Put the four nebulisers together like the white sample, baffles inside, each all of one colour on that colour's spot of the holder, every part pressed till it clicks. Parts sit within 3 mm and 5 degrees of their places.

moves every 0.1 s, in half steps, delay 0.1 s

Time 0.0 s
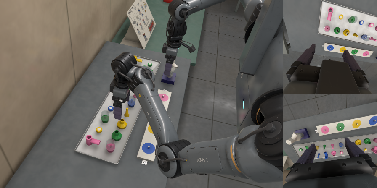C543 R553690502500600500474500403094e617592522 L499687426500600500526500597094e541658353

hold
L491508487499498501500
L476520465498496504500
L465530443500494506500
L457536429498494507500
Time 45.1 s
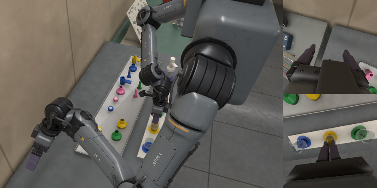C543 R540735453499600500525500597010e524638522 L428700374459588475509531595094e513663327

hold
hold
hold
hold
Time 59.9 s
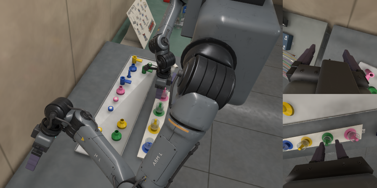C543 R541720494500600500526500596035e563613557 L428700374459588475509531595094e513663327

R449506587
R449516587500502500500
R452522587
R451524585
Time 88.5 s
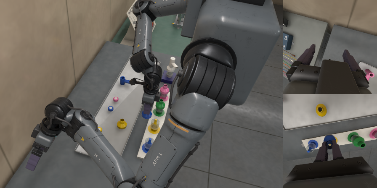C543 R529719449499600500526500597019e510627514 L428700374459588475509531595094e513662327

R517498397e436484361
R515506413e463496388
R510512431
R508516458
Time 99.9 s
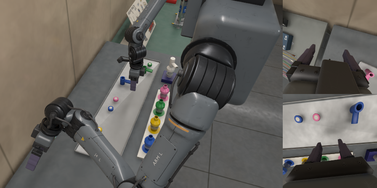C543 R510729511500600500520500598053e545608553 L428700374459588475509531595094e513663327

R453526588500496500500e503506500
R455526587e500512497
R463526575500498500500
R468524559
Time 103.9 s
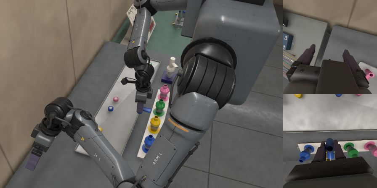C543 R522722456500600500513500599028e515626522 L428700374459588475509531595094e513663327

R532486395e438514381
R532488398500498500500e435492370
R525490412e452488382
R522492429e468486402
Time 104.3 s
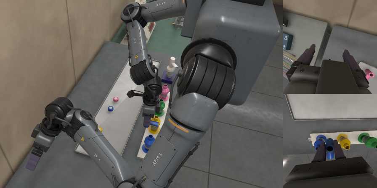C543 R529719431499600500512500599028e502627496 L428700374459588475509531595094e513662327

R516498453e479486432
R510502472e488488457
R503502489
hold
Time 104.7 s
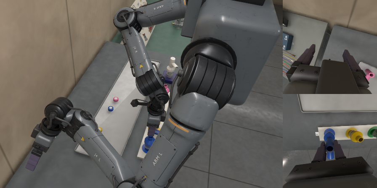C543 R532719424499600500513500599028e499624485 L428700374459588475509531595094e513663327

hold
hold
R501508499
R500514500
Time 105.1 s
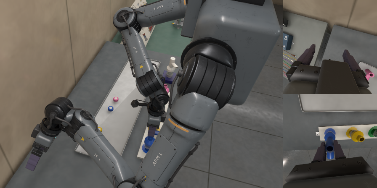C543 R532719424500600500512500599028e500625485 L428700374459588475509531595094e513663327

R500516500
R500516500
R500514500
R500516500
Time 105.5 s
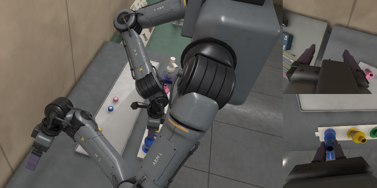C543 R532723424500600500512500599028e500627485 L428700374459588475509531595094e513663327

R500516500
R500516500
R500518500
R500516500
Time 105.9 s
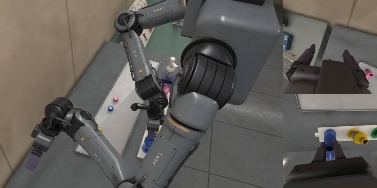C543 R532725424500600500512500599028e501628485 L428700374459588475509531595094e513663327

hold
hold
R500508500500500500525
R500502500
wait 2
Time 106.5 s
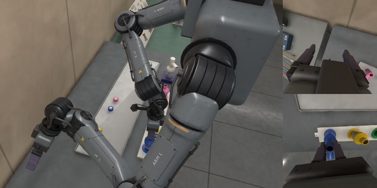C543 R532725424500600500512500599037e501628485 L428700374459588475509531595094e513663327

hold
hold
hold
hold
R474496502
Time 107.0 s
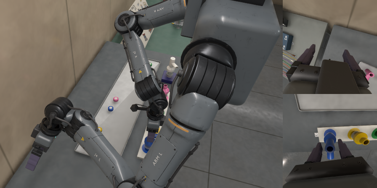C543 R532725424500600500512500599053e501628485 L428700374459588475509531595094e513663327

R446496503
R422502506500502500500
R409512507
R403516507
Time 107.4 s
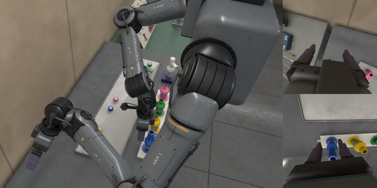C543 R516726425500600500513500599053e500624489 L428700374459588475509531595094e513663327

R403518507500502500500e493482504
R403520507
R402520505499502501500
R405520506
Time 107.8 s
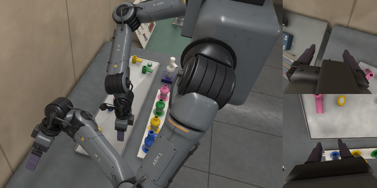C543 R492731427500600500514500599053e498621489 L428700374459588475509531595094e513663327

R405522508500502500500
R403522507
R408522506501502501500
R420520505
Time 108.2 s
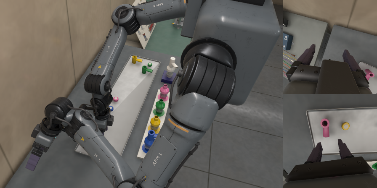C543 R472736429500600500516500599053e498622483 L428700374459588475509531595094e513663327

R436518504499502501500
R456514505
R476512503
R490506501
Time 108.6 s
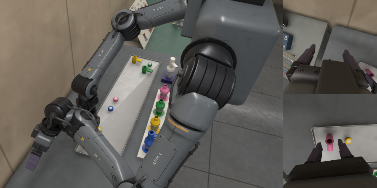C543 R464738429500600500516500599053e498624477 L428700374459588475509531595094e513663327

R497502500
hold
hold
R501524499500500500460
R500546500500500500460e521546478
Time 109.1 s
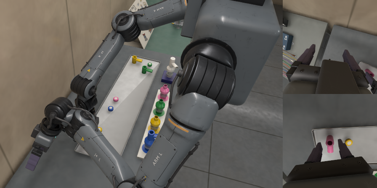C543 R463741429500600500517500599053e499625475 L428700374459588475509531595094e513663327

R501540499500500500460
R501522501500500500460
R499506501501500501467
R499504501
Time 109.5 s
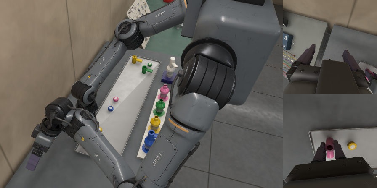C543 R463746429500600500516500599028e502630473 L428700374459588475509531595094e513663327

R500504500500500500500
hold
hold
hold
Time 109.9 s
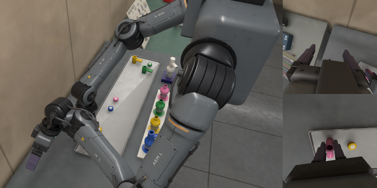C543 R463746429500600500516500599027e502630473 L428700374459588475509531595094e513663327

R507478507
R519454518
R537442537
R556446552
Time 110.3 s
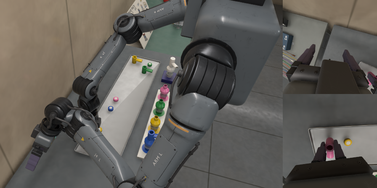C543 R469736435499600500516500599027e500625484 L428700374459588475509531595094e513663327

R569458561
R576470566499498499500
R578480567
R576484569501498499500
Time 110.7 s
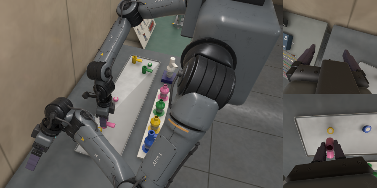C543 R486730449500600500515501599027e503621507 L428700374459588475509531595094e513663327

R578486567e529480576
R576486566
R576486569
R577488570499498499500
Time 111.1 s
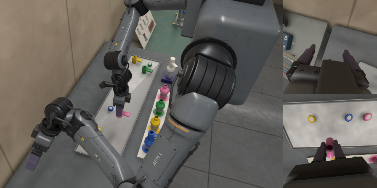C543 R503727464500600500515500599027e511617523 L428700374459588475509531595094e513663327

R578488567
R578488567
R575486567501498499500
R575486567e584490572
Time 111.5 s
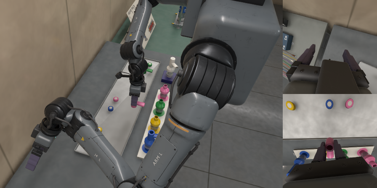C543 R519724479500600500513500599027e525613540 L428700374459588475509531595094e513663327

R575488567e603494571
R578488567500500500500e620494566
R578488567500498500500e629484561
R578488567e639478549
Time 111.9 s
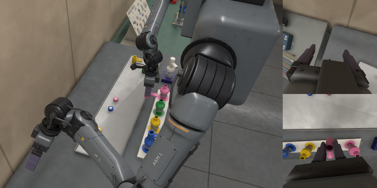C543 R534721492500600500513500599027e551611554 L428700374459588475509531595094e513663327

R576488569
R575490567
R564492558500498500500
R550494546
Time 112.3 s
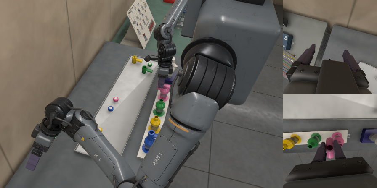C543 R552719507500600500512500599027e579603560 L428700374459588475509531595094e513663327

R535500530
R522502518
R509502510
hold
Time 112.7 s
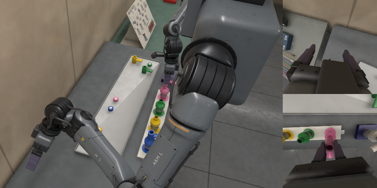C543 R556719511500600500511500599027e589599560 L428700374459588475509531595094e513662327

hold
R499500499
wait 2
R500506500
R500514500
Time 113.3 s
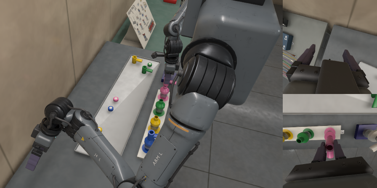C543 R556719511500600500512500599027e588600560 L428700374459588475509531595094e513662327

R500516500
R500516500
R500514500
R500516500
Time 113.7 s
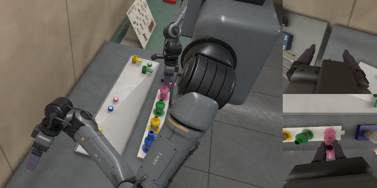C543 R556723511500600500511500599027e586601560 L428700374459588475509531595094e513662327

R500516500
R500516500
R500518500
R500516500
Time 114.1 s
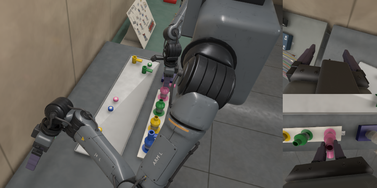C543 R556724511500600500511500599028e585602560 L428700374459588475509531595094e513662327

hold
hold
R501508499500500500525
R501502499
hold
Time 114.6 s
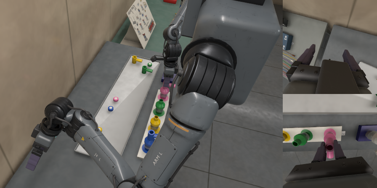C543 R556724511500600500511500599027e585602560 L428700374459588475509531595094e513663327

hold
R500502500
R500500500
hold
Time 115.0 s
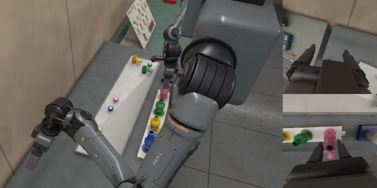C543 R556725511500600500511500599052e585602560 L428700374459588475509531595094e513662327

hold
hold
R499472501
R497440506
R492422521501502501500
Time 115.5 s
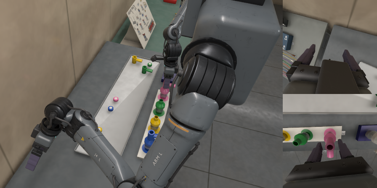C543 R555718511500600500511500599052e589599560 L428700374459588475509531595094e513662327

R484422536
R473456557500502500500
R462500578
R459532586500502497500
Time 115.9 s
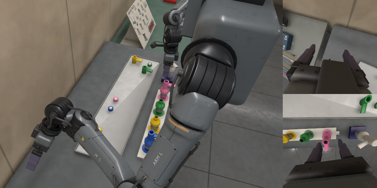C543 R551708521499600500513500599052e598593558 L428700374459588475509531595094e513663327

R462546583
R462552580500502500500
R462552580501504501500
R462552580
